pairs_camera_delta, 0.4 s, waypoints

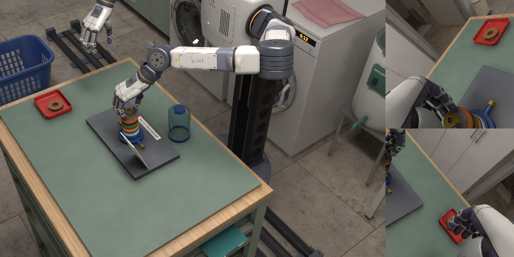R -315 -284 1582, -3 72 69, -56 57 -61, 66, tips 15 6 124, 21 87 125, 4 88 126, -12 88 122, -28 90 109. L -199 -60 1442, -3 72 69, 98 -12 16, 20, tips 15 -31 124, 21 -65 125, 4 -66 126, -12 -61 122, -27 -62 109. Base. Camera 2024, 3 -72 -70

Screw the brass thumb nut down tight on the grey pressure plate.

R: position x=+0 y=+0 z=-1 grip=-1 thumb thumb_x=+0 thumb_y=+0 thumb_z=+0 index index_x=+0 index_y=+0 index_z=+0 middle middle_x=-1 middle_y=+0 middle_z=+0 ring ring_x=+0 ring_y=+0 ring_z=+0 little little_x=+1 little_y=+0 little_z=+0 | L: position x=+1 y=+2 z=-2 rotation rx=-0.6 ry=+26.9 rz=+26.2 grip=-14 thumb thumb_x=+0 thumb_y=-13 thumb_z=-4 index index_x=-1 index_y=+7 index_z=-2 middle middle_x=+1 middle_y=+6 middle_z=-3 ring ring_x=+0 ring_y=+0 ring_z=+0 little little_x=+0 little_y=+0 little_z=+0 | base forward=+0 left=-1 turn_left=+0.0
